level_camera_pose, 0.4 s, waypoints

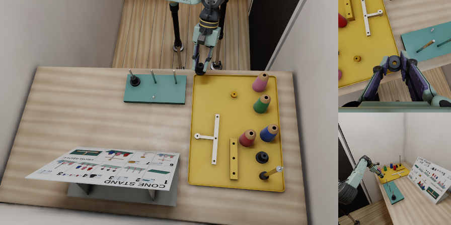R 33 810 500, -19 84 -50, -93 1 36, 26. Base. Camera 938, -10 93 36, 99 11 0
R508703375481584450407501536026 B500500500

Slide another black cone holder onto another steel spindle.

R475688379477585452409500543000
